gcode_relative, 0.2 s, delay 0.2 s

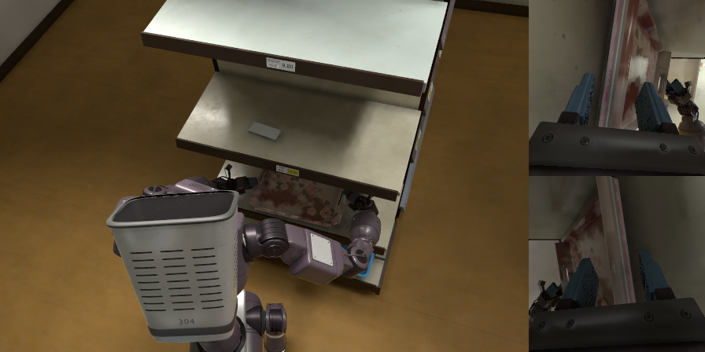R 662 -573 560, 79 32 -52, -23 -64 -74, 52. L 767 -114 551, 37 -80 -47, -19 -56 81, 52. Camera -509 -361 2459, 57 8 -82, -1 -99 -11

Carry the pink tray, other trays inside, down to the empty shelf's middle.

T1 G91 G1 X-22.2 Y-12.7 Z14.2
T2 G91 G1 X-8.9 Y27.6 Z14.7
